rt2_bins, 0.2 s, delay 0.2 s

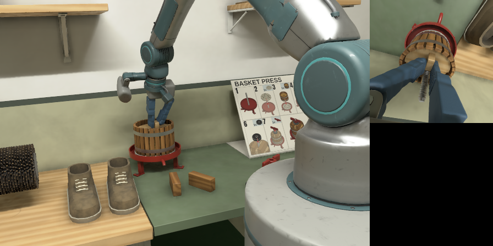R 698 190 168, 34 4 -94, -6 100 2, 13. Base. Camera -412 389 470, 93 -26 -26, -28 -96 -4

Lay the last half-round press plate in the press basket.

0 128 128 128 128 128 128 255 128 128 128
